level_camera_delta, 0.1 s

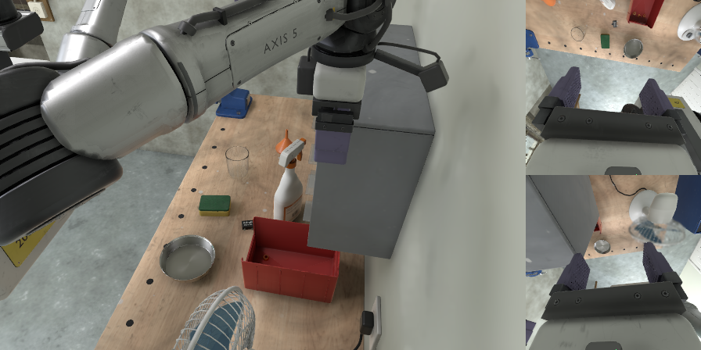R 90 292 413, 2 100 -1, -20 0 -98, 85. L -21 262 791, 0 100 0, -20 0 -98, 94. Camera 908, 0 67 75, 100 0 0

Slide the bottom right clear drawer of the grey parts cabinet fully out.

R461504509499500494491 L500500500
